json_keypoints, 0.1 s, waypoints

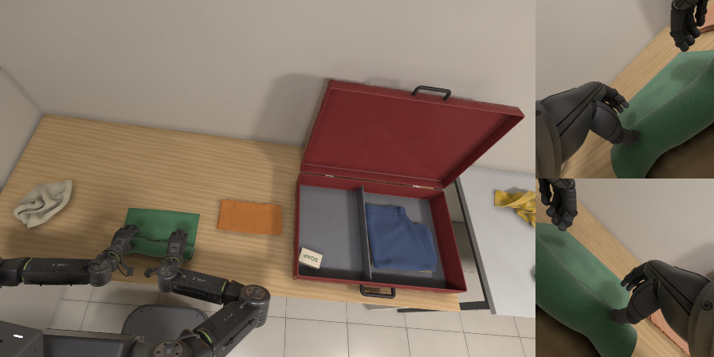R 432 -86 845, 32 3 -95, 94 9 33, 44, tips 13 10 104, 17 67 106, 3 66 105, -11 67 102, -23 68 92. L 431 73 844, 32 -3 -95, -94 10 -32, 43, tips 13 -11 105, 18 -66 105, 3 -66 106, -11 -67 102, -24 -68 92. Base. Camera 181 -328 1965, 45 -7 -89, 7 -99 12
{"right": {"points": [392.9, -90.3, 958.7, 401.9, -89.0, 834.9, 461.7, -83.6, 855.6], "thumb": [12.7, 10.3, 104.2], "index": [17.4, 66.5, 105.8], "middle": [3.4, 66.5, 105.2], "ring": [-10.6, 66.7, 102.1], "little": [-23.3, 68.4, 92.0]}, "left": {"points": [392.3, 76.7, 957.9, 401.5, 75.8, 834.2, 460.5, 69.5, 854.6], "thumb": [13.0, -10.9, 104.7], "index": [17.5, -66.4, 105.3], "middle": [3.0, -66.3, 105.7], "ring": [-10.8, -67.0, 101.7], "little": [-23.5, -68.2, 91.9]}, "base": [0.0, 0.0, 0.000]}

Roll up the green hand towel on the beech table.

{"right": {"points": [374.8, -92.2, 964.1, 387.1, -90.6, 840.7, 445.7, -85.2, 862.6], "thumb": [12.5, 11.6, 104.2], "index": [17.4, 66.7, 105.8], "ring": [-10.6, 66.9, 102.2], "little": [-23.3, 68.6, 92.0]}, "left": {"points": [375.7, 75.4, 964.0, 386.3, 74.2, 840.5, 445.0, 68.0, 861.5], "thumb": [13.1, -10.5, 104.7], "index": [17.5, -66.6, 105.4], "middle": [3.1, -66.3, 105.6], "ring": [-10.7, -67.1, 101.6], "little": [-23.5, -68.3, 91.9]}, "base": [-0.3, 0.0, 0.000]}
